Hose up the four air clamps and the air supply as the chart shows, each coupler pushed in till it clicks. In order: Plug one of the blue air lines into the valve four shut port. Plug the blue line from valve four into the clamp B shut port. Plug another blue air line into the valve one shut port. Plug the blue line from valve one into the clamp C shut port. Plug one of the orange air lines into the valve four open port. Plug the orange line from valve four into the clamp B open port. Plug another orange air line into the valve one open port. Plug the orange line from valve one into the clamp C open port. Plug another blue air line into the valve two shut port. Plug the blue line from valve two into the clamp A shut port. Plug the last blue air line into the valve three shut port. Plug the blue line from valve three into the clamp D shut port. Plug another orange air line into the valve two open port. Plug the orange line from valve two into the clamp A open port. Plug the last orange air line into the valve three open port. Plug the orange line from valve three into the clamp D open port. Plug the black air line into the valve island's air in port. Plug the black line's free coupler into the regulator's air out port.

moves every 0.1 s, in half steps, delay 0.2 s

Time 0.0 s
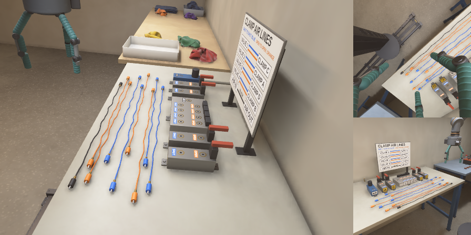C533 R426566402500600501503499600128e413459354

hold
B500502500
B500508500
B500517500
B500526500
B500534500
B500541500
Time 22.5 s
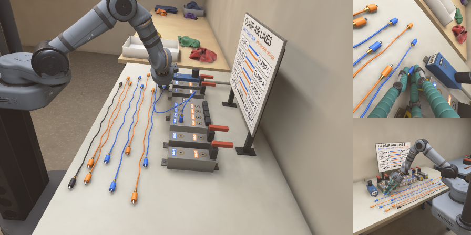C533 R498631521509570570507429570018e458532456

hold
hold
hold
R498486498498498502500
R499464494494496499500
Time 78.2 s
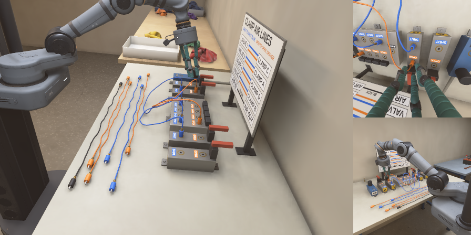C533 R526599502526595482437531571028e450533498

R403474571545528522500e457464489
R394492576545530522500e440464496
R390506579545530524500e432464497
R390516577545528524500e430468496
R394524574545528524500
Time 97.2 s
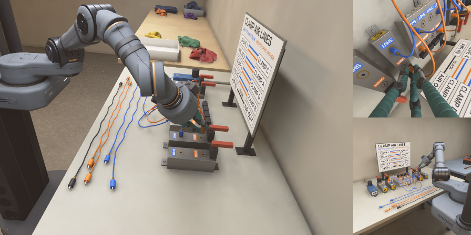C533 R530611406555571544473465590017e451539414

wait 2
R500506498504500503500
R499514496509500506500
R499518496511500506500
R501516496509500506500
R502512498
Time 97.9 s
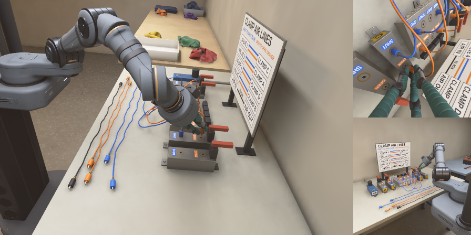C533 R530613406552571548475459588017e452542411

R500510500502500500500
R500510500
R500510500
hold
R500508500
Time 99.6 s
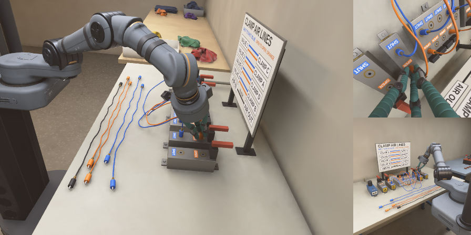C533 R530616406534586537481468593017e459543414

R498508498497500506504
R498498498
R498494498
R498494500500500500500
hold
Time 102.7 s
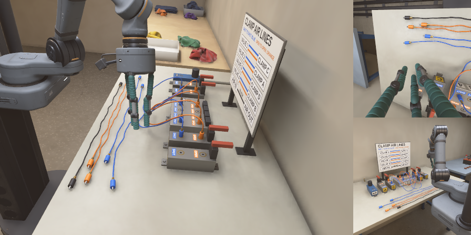C533 R476597381509591460423532555028e426509446

R469564491474478510500e504532523
R481566493476480508500
R488564490476482508500
R497562483477482506500
R507552481483488503500
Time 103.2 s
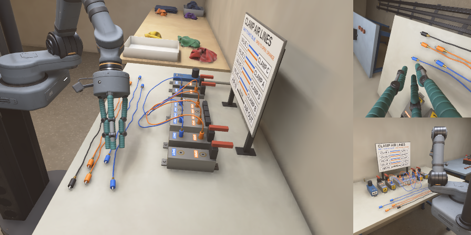C533 R464613374514577438410536525028e424517451

R512538486489494502500
R510522491
R505510497
hold
hold
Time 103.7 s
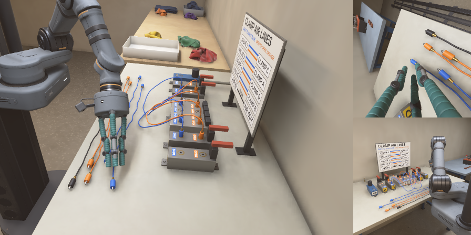C533 R466623370516571431408535514028e425527449

hold
R499508482
R498516463500504500500
R499528457500506500500
R502534466500504500500
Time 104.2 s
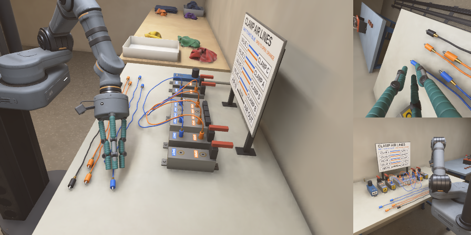C533 R466624366515570431408535516028e427529446

R499530482500502500500
R499520496500502500472
R500512500
hold
hold
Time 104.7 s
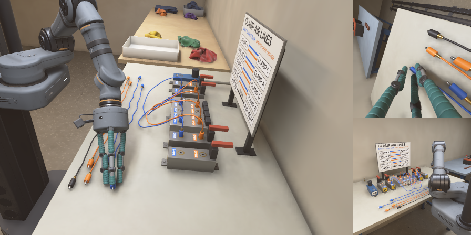C533 R466630362514570430408536518022e429535442

R498506498
hold
hold
hold
hold
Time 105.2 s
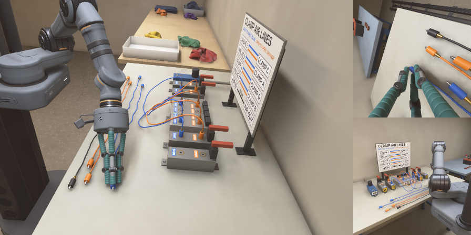C533 R466631361514570430408536518017e429535442

R501486506502500500500
R502464512504502499500
R503440517511506496500
R505430521517508495500
R507424521521512493500
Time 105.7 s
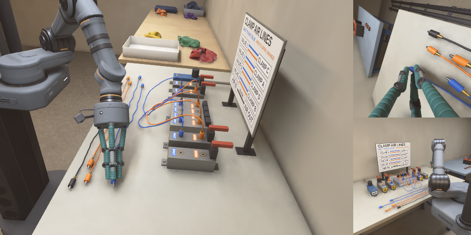C533 R466623364513573433409536521017e429528444

R505426519523514494500
R503428519526514492500
R506424527530516491500
R512422540534518489500
R526426561538518488500
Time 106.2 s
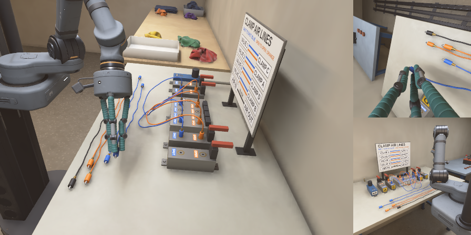C533 R468602371511585448416536541017e424508444

R541430580541520485500
R551442596543522485500
R558458605545522485500
R563474610545522485500
R565488610543522485500
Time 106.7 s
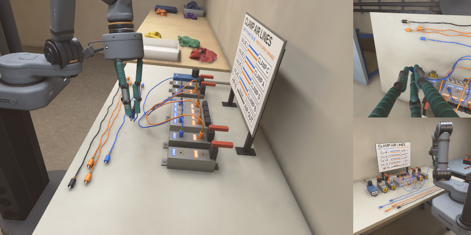C533 R479585393517596479431527568017e421506444

R566496614543524483500
R566502614543524483500e521508510
R566506612543522485500
R566510612543522485500
R565516610543524483500
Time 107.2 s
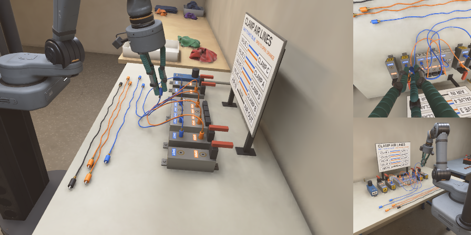C533 R497584423530595513450504587017e426508445

R563524610543524483500
R553544594541522485500
R537570569539520486500
R518582536532518489500
R504580511524516492500
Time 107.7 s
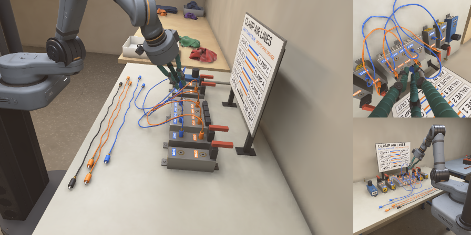C533 R513595448547579539467475591017e432511446

R497566504515512494500
R498550502509506497500
R498532502
R498518502
R498510502
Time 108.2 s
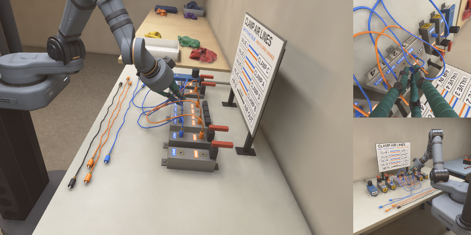C533 R514611450555571544473465590017e439516441

hold
hold
R500502500
R502510500
R502516500
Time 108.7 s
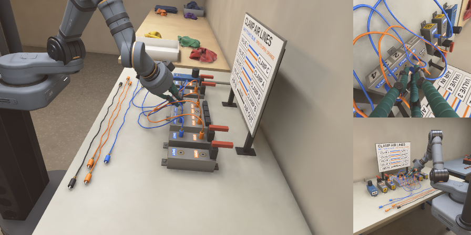C533 R514612450555571544473465590017e440517440

R502518500
R500516500
R500514498
R500512498
R500510500
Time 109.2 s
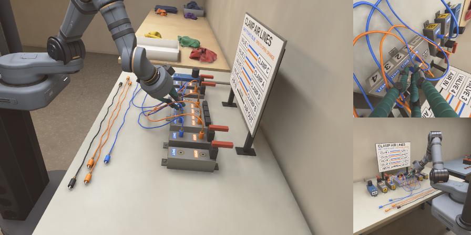C533 R514616450555571544473465590017e442519439

R498510502
hold
R498508502
hold
hold
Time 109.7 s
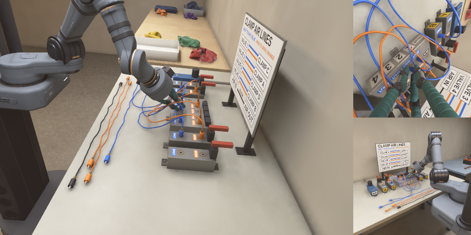C533 R514617449555570544473465590017e442520439

R498508502490498512500
R498506502482498523500
R498506502479500527500
R496506501480500525500
R496506499478500523500
R498508500480500523500
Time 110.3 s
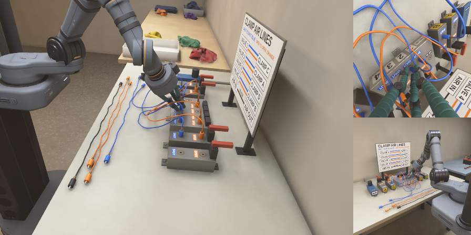C533 R514617450543583536478471593018e443517445

R498514500487500516500
R496518499
R496522497
R496520499
R496518499
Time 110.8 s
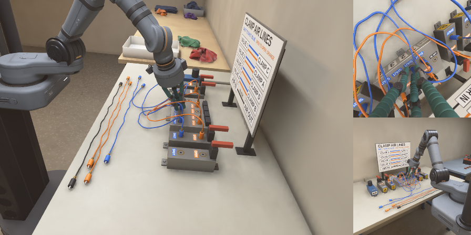C533 R514618450533591526481479596017e445517448

hold
hold
R496508499497500506504
R498498500
R498496500
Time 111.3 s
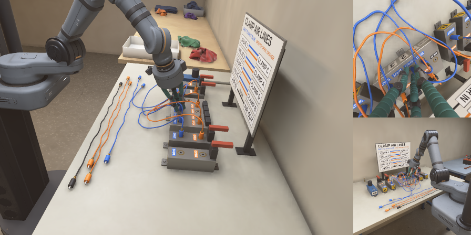C533 R514618450533590527481479596017e445517448

hold
hold
hold
hold
R498498502500498500510
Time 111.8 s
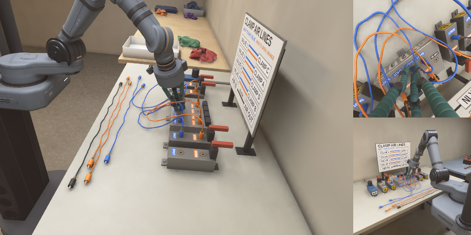C533 R514618450531591525482480596018e445517448

R498500502
hold
R502500500
R502496500
R500490498
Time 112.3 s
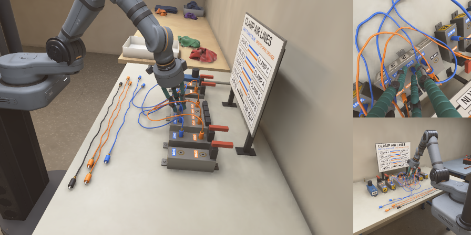C533 R514618450531591526481480596028e445517448

R495470495
R491448494504502501500
R483422493510506504500
R474408500515508509500
R452418531518508511500
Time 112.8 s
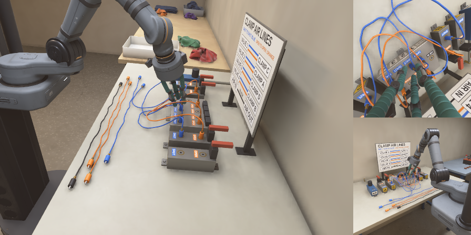C533 R512606449531591528483476596028e439513448

R432440566520508511500
R422466590520510511500
R420488600520510511500
R422502603522510514500
R422510603522510514500e454490545
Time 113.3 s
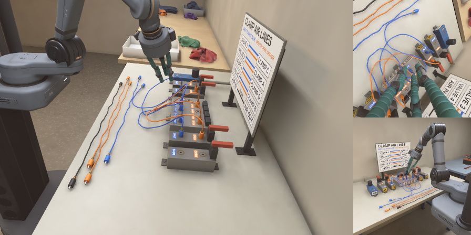C533 R494592467527587541494459591028e423506455

R422516603522508514500e458494546
R422524605522508514500
R427534599520508513500
R432546592520508511500
R445566576520508511500e527508521
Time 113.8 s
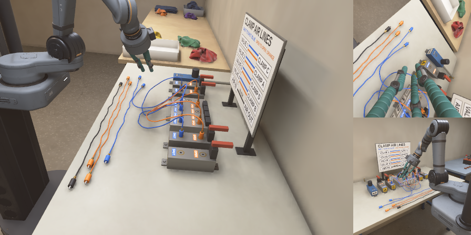C533 R474597495522580556508441581028e412505467

R462582557518508511500e565522511
R481584543514508511500e579536501
R495572532511506508500e569544499
R502556523505504505500e550542502
R510538516502502502500e532530505
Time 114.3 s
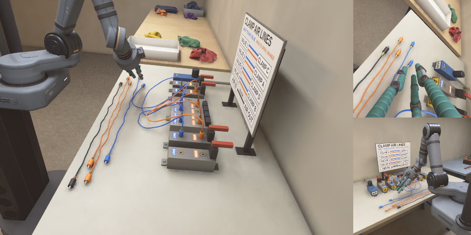C533 R466618510520571567519430569028e427512469

R509520508e507518509
R504506503
R500500500
hold
hold
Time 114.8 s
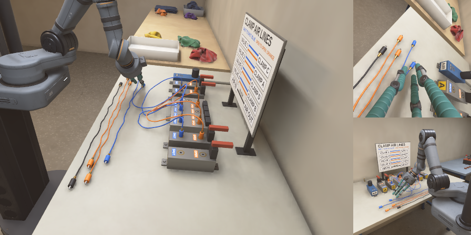C533 R468623513519571568520429568028e431517470

hold
R507508517
R513516535500498498500
R514526539500496500500
R513530533500496500500
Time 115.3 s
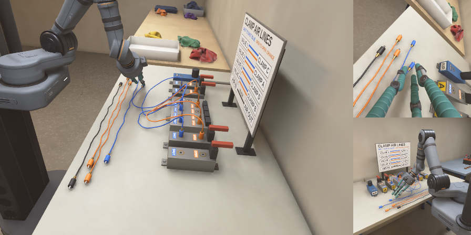C533 R469625516519571568519429568028e432518472

R507528517
R501522504500500498472
R500512498
hold
R498504502
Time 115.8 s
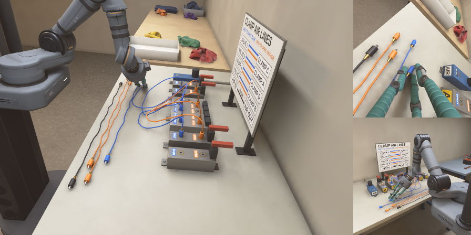C533 R471631520518570569517429568023e438524474

hold
hold
hold
hold
hold
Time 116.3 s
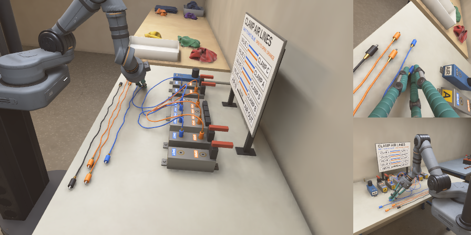C533 R471631521519570569518429568017e438524474

R501480496496498499500
R503456492492496499500
R503442492487492496500
R503438492479486492500
R505426493467480490500
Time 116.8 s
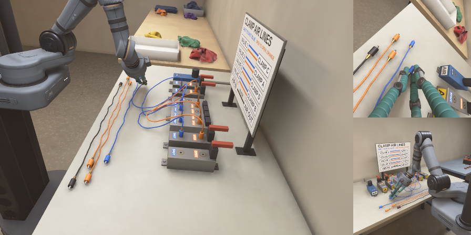C533 R471623519518574565514433573017e430517477

R510412491458476487500
R514402490454474484500
R522400491452472484500
R536406492450472484500
R554416495450472484500
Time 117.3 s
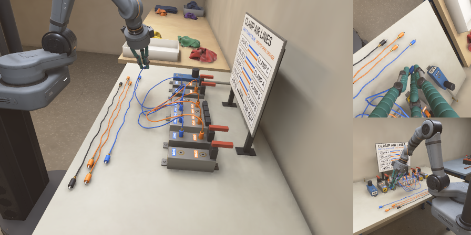C533 R473599517516592535489466593017e409506484

R577436501450472484500
R594460506450472484500
R604484511450472482500
R605504513450472482500
R603520515450470482500
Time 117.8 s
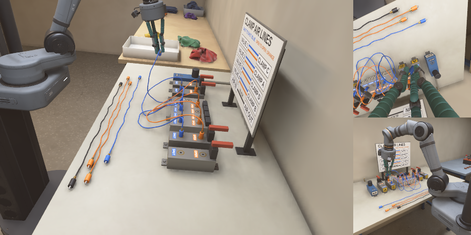C533 R494584517526596495463515592017e421512496

R599536514448470481500
R572564508450472482500
R538584504454472482500
R511584506462474486500
R499574504469480491500e486534546
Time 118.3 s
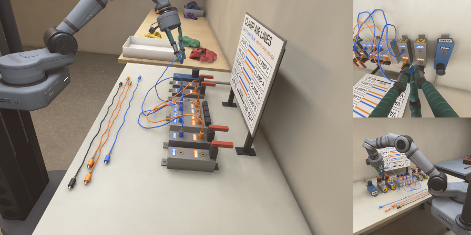C533 R515596519545581462449558563017e434527514

R498560500481488495500
R496548499488494498500
R498532498
R498518498
R498508500
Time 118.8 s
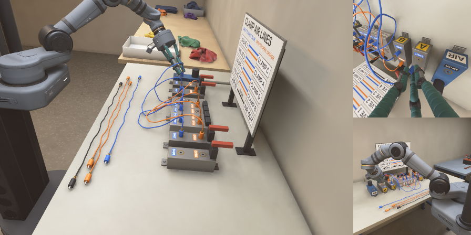C533 R515611519553571453447571547017e433534522

R498504500500498500500
R500502500
R500502500500500500500
R500500500
hold
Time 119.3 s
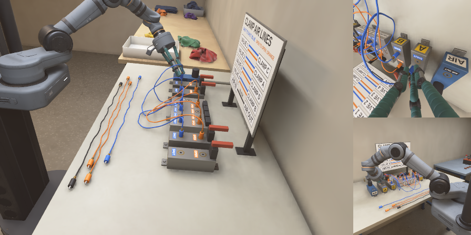C533 R515612519553571454446570547017e433534522

hold
hold
R500508500
R500514500
R500516500498500502500
R500514500
